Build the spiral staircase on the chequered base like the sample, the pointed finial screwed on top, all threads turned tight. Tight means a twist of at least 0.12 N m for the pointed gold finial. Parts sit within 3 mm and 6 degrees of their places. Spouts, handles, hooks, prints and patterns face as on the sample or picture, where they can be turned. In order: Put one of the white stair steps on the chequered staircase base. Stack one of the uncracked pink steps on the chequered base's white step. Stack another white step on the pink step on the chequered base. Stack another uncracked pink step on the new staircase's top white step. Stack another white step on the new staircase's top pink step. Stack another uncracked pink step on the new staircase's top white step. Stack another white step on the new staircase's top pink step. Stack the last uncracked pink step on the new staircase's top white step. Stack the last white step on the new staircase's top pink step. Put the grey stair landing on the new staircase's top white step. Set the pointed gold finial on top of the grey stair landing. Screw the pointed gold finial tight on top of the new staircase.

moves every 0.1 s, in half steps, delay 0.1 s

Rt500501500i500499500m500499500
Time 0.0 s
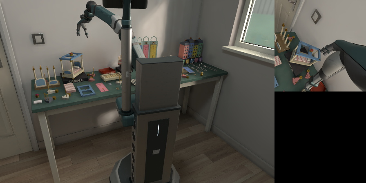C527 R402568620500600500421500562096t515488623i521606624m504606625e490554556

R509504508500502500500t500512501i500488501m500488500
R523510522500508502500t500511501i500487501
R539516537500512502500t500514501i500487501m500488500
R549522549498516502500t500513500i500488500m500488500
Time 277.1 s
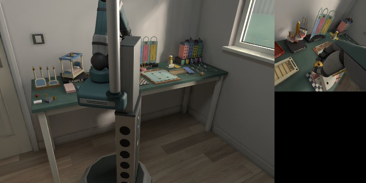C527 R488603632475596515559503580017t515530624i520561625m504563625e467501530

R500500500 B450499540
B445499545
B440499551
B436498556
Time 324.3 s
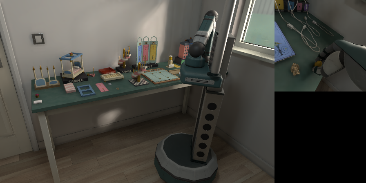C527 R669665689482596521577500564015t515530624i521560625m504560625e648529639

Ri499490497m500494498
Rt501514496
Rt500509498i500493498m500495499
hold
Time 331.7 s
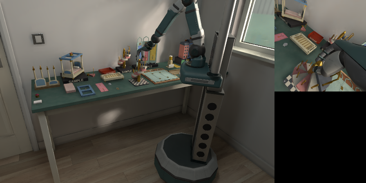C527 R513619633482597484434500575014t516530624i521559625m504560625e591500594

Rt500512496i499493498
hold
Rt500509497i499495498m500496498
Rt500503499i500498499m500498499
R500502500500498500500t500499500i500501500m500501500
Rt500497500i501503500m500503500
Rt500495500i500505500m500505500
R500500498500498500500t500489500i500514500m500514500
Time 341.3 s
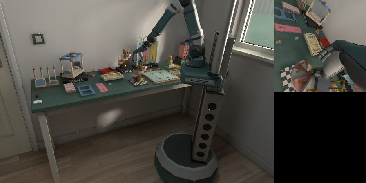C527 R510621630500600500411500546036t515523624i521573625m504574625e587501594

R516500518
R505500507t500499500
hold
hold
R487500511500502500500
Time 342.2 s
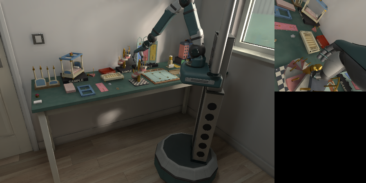C527 R510621635500600500413500549043t514515624i521573625m504574625e587501596

R466500498500496500500t501509500
R475500486500494502500t500512499
R493500470500492502500t497513499
R522498474500496500500t498506499
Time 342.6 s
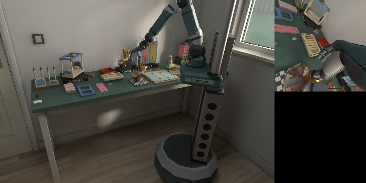C527 R504621633500600500411501546040t517519625i521573625m504574625e584503596

R545498490500504500500t499499500
R546500515500508502500t500496500
R532500530500510500500
R503500530
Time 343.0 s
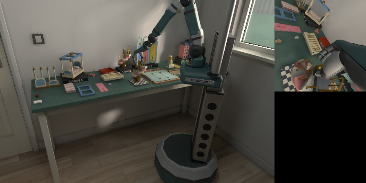C527 R511621631500600500412500547036t515523624i521573625m504574625e588501594

R478500517
R472500504500498500500
R477500495500496500500
R472500498500496500500t502506500
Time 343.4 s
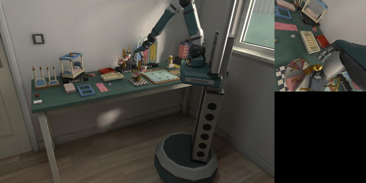C527 R509621635500600500413501549043t514515624i521573625m504574625e587501596

R465500500502496500500t502509500
R473500485502494502500t500512500
R493500470500492502500t497513499
R524500475500496500500t498505499
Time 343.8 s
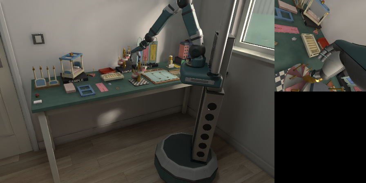C527 R504621633500600500411500546039t517519625i521573625m504574625e584503596

R545500490500504500500t499499500
R546500515500508500500t500496500
R532500530500510500500
R504500528
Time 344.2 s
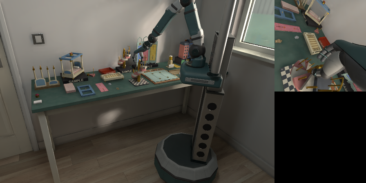C527 R511621631500600500412500547036t515523624i521573625m504574625e588501594

R479500518
R472500506500498500500
R476498497500496500500
R472500498500496500500t501506500
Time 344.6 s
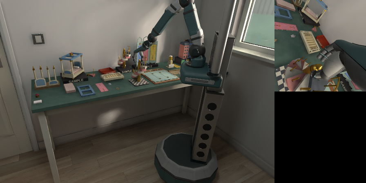C527 R509621635500600500413500549043t514515624i521573625m504574625e587502596

R466500498500496500500t501509500
R473500485502494502500t500512499
R491500469501492502500t497513499
R522498474500496500500t498505499
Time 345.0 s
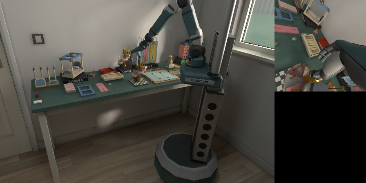C527 R504621633500600500411500546039t517519625i521573625m504574625e584503596

R545498490500504500500t499499500
R546500515500508500500t500497500
R532500530500510500500
R504500528t500498500
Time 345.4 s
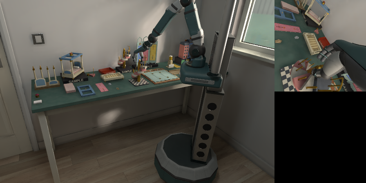C527 R511621631500600500412500547036t515523624i521573625m504574625e588501594

R479500518
R474502506500498498500
R476500497500496500500
R470500497500496500500t502506500
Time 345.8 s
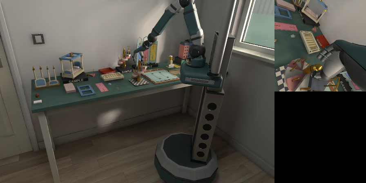C527 R510621635500600500413500549043t514515624i521573625m504574625e587502596

R466500498500496500500t502509500
R473500485500494502500t501513499
R491500469500492502500t498514499
R523500472500496500500t498505499
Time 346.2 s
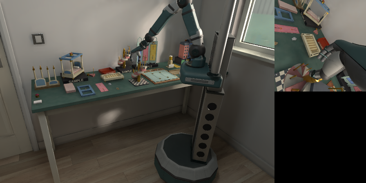C527 R504621633500600500411501546040t517519625i521573625m504574625e584503596

R545498490500504500500t499499500
R548498515500508500500t499496500
R534500530500510500500
R503502530
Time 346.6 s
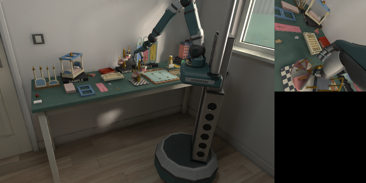C527 R511621631500600500412500547036t515523624i521573625m504574625e588501594

R477502519
R472500506500498500500
R477498495500496500500
R472500496500496500500t502507500
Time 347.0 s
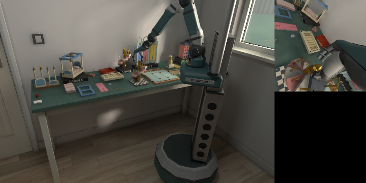C527 R509621635500600500413500549044t514515624i521573625m504574625e586502596

R465500500502496500500t502509500
R473498485502494502500t501512499
R491500469500492502500t497513499
R522500474500496500500t498505499
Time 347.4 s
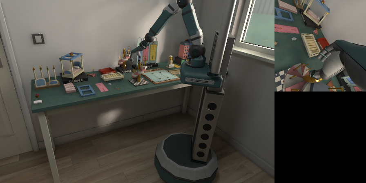C527 R504621633500600500411500546039t517519625i521573625m504574625e584503596

R545500490500502500500t499499500
R546500513500508500500t500497500
R532500530500510500500
R503500530500508500500t500498500
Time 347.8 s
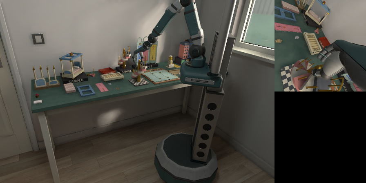C527 R511621631500600500412500547036t515523624i521573625m504574625e588501594

R479500518500502500500
R474500504500498500500
R476498497500496500500t500502500
R470500497500496500500
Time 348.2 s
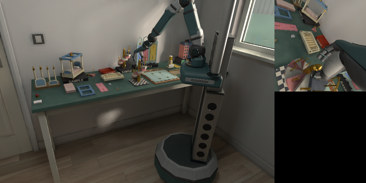C527 R510621635500600500413500549043t514516624i521573625m504574625e587501596

R465500500500496500500t501509500
R473500485500494500500t500512499
R491500469500492500500t498513499
R522500474t499506499
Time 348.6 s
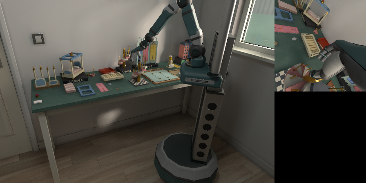C527 R504621633500600500411501546040t516519625i521573625m504574625e584503596

R545498490502502502500t499499500
R545498510500508502500
R530500523500510500500t500497500
R514502520
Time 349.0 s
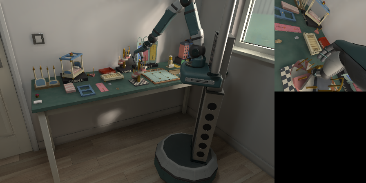C527 R511621631499600500412499547036t515523624i521573625m504574625e588501594

Rt500499500
hold
hold
R490500510
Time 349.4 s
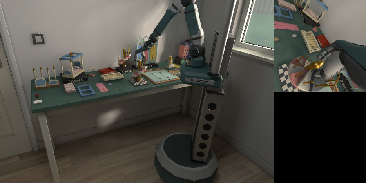C527 R513621633500600500413500549037t515521624i521573625m504574625e589500595

R478500515
R476500507
R476498497500498500500
R470500497500496500500
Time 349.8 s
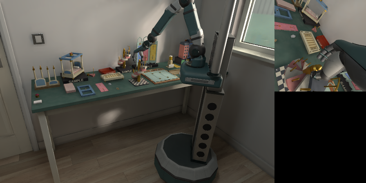C527 R509621635500600500413500549043t514515624i521573625m504574625e587501596

R466500498500496500500t501508500
R473498485500494502500t500512499
R491500469501492502500t498513499
R522500474500496500500t499506499
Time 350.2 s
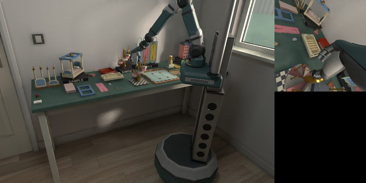C527 R504621632500600500411500546038t516521624i521573625m504574625e584503596

R545498490500504500500t499499500
R546498513500508500500
R532500530500510500500
R503502530t500498500
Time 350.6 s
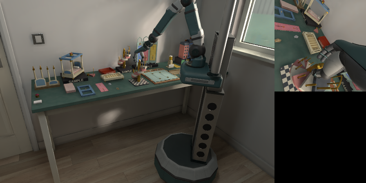C527 R512621632500600500412500548036t515522624i521573625m504574625e589501594

R479502518
R474500504500498500500
R477498495500496500500
R470500497500496500500t501505500
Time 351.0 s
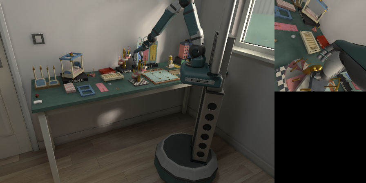C527 R509621635500600500413500549043t514515624i521573625m504574625e587501596

R465500500500496500500t502508500
R473498485502494502500t503513500
R488498471502492502500t501517499
R522500474500496500500
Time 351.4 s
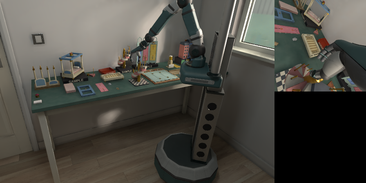C527 R504621632500600500411500545039t516520625i521573625m504574625e584503596

R545500490500504500500t499500500
R543498510500508500500t499496500
R530500523500508500500
R516502518
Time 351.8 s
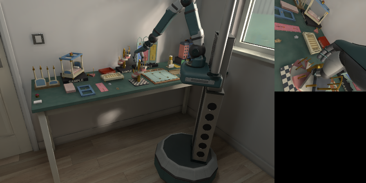C527 R512621632500600500412500548036t516522624i521573625m504574625e588501594

R506500508
hold
hold
R500500500505490497500
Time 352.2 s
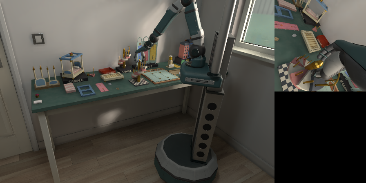C527 R513621633500600500413500549038t515521624i521573625m504574625e589500594

R500500498512480492500
R498500498516474491500
R498500498518472494500
R499500496518474494500
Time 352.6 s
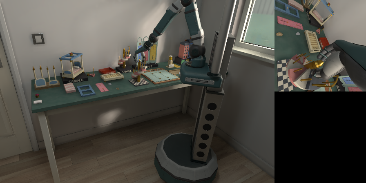C527 R513621633504599510406500535038t515521624i521573625m504574625e589500594

R501500496515476495500
R500500498511486498500
hold
hold
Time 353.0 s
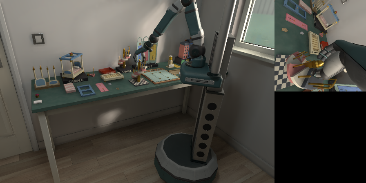C527 R513621633504598521402500522038t515521624i521573625m504574625e589500594

Rt500504500i500495500m500496500
hold
Rt500504500i500495500m500496500
Rt500504500i500495500m500496500
Ri500495500m500496500
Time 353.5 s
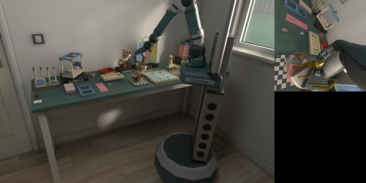C527 R513621633504598520402500522030t516524624i521569625m504570625e589500594

Rt500503500i500495500m500496500
Rt499503500i500495500m500496500
Rt499504500i500495500m500496500
Ri500500499m500496500
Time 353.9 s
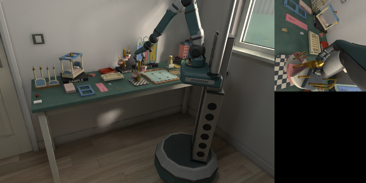C527 R513621633504598520402500522022t516528624i521564626m504565625e589500594

Rt500504500i500501499m500496500
Rt500499500m500496500
Rm500495500
Rt501506498i499496499m500499499
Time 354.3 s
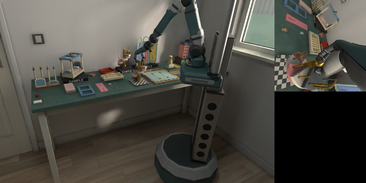C527 R513621633504598520402500522018t515530624i522564625m504561625e589500594

Rt502518495i499490497m501496498
R500500500498502500500t502518495i499490497
R500498502494508501500t502519494i499489496m500494497
R500498502489514502500t502521492i499487495m500492496
R500498502489518504500t502523491i499485495
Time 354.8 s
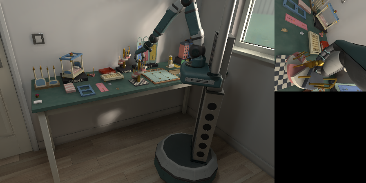C527 R513621633505598518403500524014t515532624i521563625m504560625e589500594

R500498502487520505500
R500498502487520505500t504523491m501493497
R502498502488518506500
R502498502488518506500t506527489i500484494m501491497
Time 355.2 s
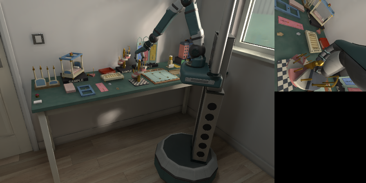C527 R513621633503600508408500538013t513532624i521562625m504560624e589500594

R502498502488520506500t507530487i499482493m500490496
R502498502488520506500t508533485i499480491m500489495
R500498502488518506500t509533485
R500498502490518508500
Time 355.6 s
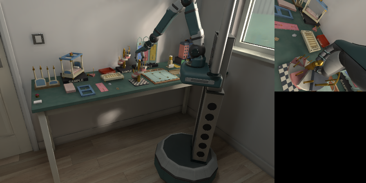C527 R513621633499600499414500551013t511533623i521561625m504560625e589500594

R502498502490520508500
R502498500488520508500
R500498500490520508500
R500498500490518510500t512532485
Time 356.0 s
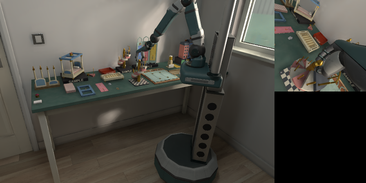C527 R513621633493599491422500563012t510533623i522561624m503560624e590500595

R500498500490518510500
R500498500490518510500
R500498500491518512500
R498498498491518512500
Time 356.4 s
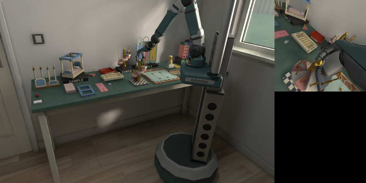C527 R513621633485598485432500573012t511533623i522561624m503560624e590500595

R498498498491518512500
R498498500494512507500t513532485i498480491
R497498497
hold
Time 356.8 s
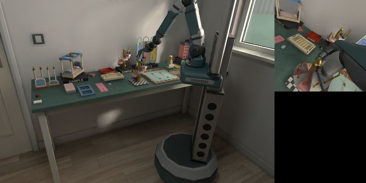C527 R514621633476595482440500580012t511533623i522561625m503560624e590500595

hold
R500500500500500500500
hold
hold
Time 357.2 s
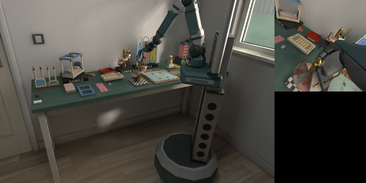C527 R514621634476595482440500580012t513533623i522562625m503560624e590500595

hold
Rt507521492i498487495m501494498
Rt501504499i500498499m500499499
Rt500498500i500502500m500502500
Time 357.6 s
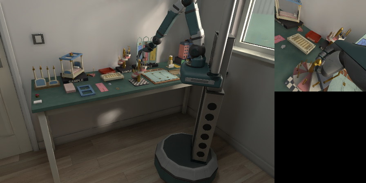C527 R514621634476595482440500580013t514533624i522562625m503560624e590500595

Rt500496500i500503500m500504500
Rt501491500i500507500m500509501
Rt502490500i500510500m500510501
Rt502493501i500506501
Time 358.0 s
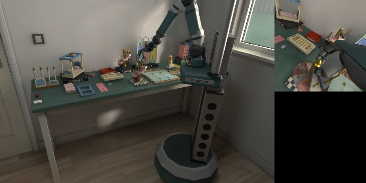C527 R514621634476595482440500580025t514527624i522568625m503566625e590500595

Ri499501500m501503500
Rt501500500
Rt500501500
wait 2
R496498499505492495500
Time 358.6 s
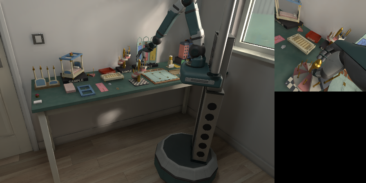C527 R514621633476595482441500580033t515522624i521571625m504571625e590500595

R495498497509482490500
R497498497511476486500
R498500498514472485500
R496500499516472485500
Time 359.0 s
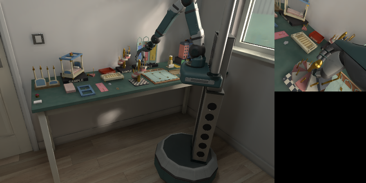C527 R513621633486598486430500571033t515523624i521571625m504571625e590500595

R496500499515472487500
R497498497515472487500
R499498496517472489500
R499500496516472491500
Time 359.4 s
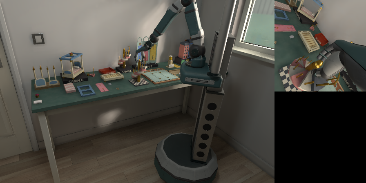C527 R513621633498600497416500554033t515523624i521571625m504571625e589500595

R498500498518472492500
R498500498518470492500
R499500496518472492500
R499500496516474493500
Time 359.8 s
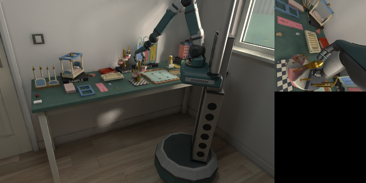C527 R513621633504599511406500534033t515523624i521571625m504571625e589500594

R499500496515478495500
R500500498509488498500
R500500500502496498500
hold
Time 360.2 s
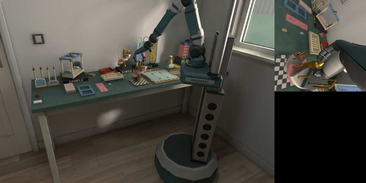C527 R513621633505598520402500522033t515523624i521571625m504571625e589500594

Rt500505500i500496500m500496500
hold
Rm500496500
Rt500504500i500496500m500496500
